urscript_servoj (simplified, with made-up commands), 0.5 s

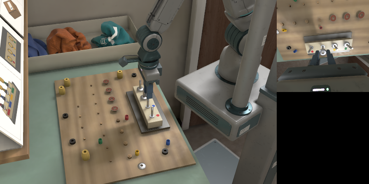R joints -70 20 3 131 -1 29 5, 173 345 121, -1 -1 -100, 93 -37 0, 25. Torso joints 517. Base. Camera -543 916 867, 63 -46 -63, -59 -81 0
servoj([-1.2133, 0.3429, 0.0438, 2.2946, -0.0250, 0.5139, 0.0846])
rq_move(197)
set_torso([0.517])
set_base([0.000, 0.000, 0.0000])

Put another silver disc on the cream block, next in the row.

servoj([-1.2150, 0.3596, 0.0430, 2.3008, -0.0278, 0.4920, 0.0882])
rq_move(209)
set_base([0.000, 0.000, -0.0002])
